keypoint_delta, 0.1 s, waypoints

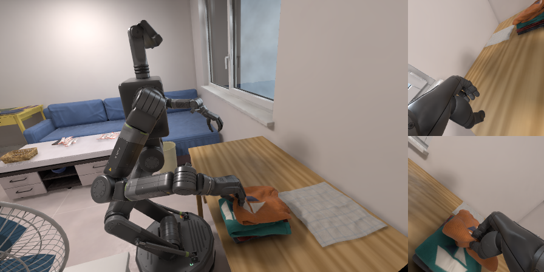R 82 469 522, 39 91 11, 88 -41 25, 0, tips 15 36 124, 21 49 125, 2 47 125, -13 47 121, -28 49 109. L 45 454 1171, 16 98 -8, -88 18 43, 33, tips 15 -23 124, 21 -71 125, 4 -71 125, -12 -71 122, -28 -73 109. Base. Camera 1362, -3 39 92, 100 7 0

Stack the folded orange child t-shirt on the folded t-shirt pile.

R495506498495502500503499503t504530486i498481491m503492495r500501500l500501500 L501500500495501501504500498t500500500i500500500m500500500l500500500 B500500500
